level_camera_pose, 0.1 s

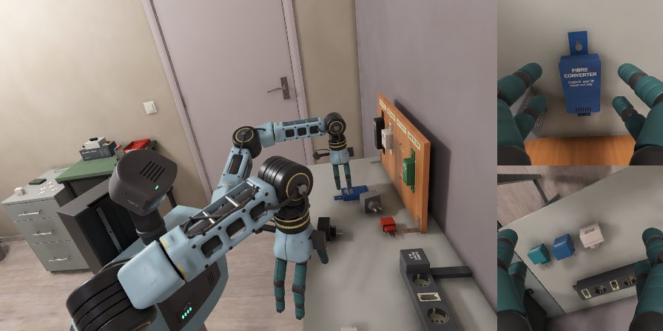R 5 463 428, 0 100 0, 51 0 86, 112, tips 19 -66 131, 19 66 131, -19 66 131, -19 -66 131. L 223 609 1000, 4 100 0, 19 0 98, 70, tips 19 43 131, 19 -43 131, -19 -43 131, -19 42 131. Base. Camera 688, -9 43 90, 98 21 0
R501616357500600500551500586112t500500500i500500500m500500500r500500500 L556652500504600500519500598070t500500500i500500500m500500500r500500500 B500500500

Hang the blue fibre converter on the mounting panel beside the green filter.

L556659500501600500511500599070
